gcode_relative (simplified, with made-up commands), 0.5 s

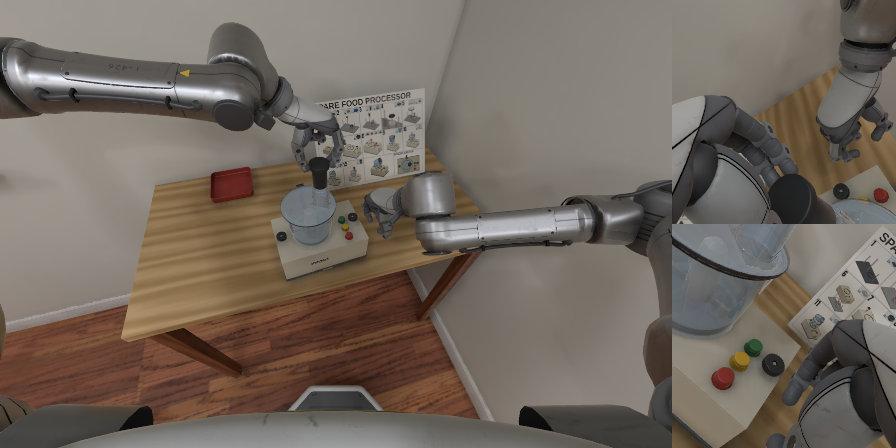R 542 -102 154, 0 0 -100, 88 48 0, 15, tips 16 29 122, 18 73 124, 7 47 80, -11 44 71. L 575 35 334, 1 0 -100, -42 91 -1, 40, tips 14 -21 134, 26 -76 135, 7 -77 135, -11 -47 60. Base. Head 0 52. Camera 132 0 686, 62 0 -79, 0 -100 0

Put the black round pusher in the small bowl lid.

T1 G91 G1 X0.0 Y0.0 Z0.0 A0.0 B0.0 C0.0 S14.5
T2 G91 G1 X0.9 Y0.5 Z-9.9 A0.0 B0.0 C0.0 S24.7
T2 M100 (index) 0.4 -0.1 0.9
